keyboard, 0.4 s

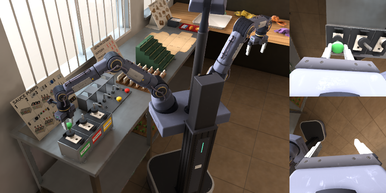R 773 855 1594, 0 100 0, 95 0 30, 110. L -424 1006 1022, -1 100 0, 46 0 89, 38. Base. Camera 1232, 0 62 79, 100 0 0

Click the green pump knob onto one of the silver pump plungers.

L> a1 z12
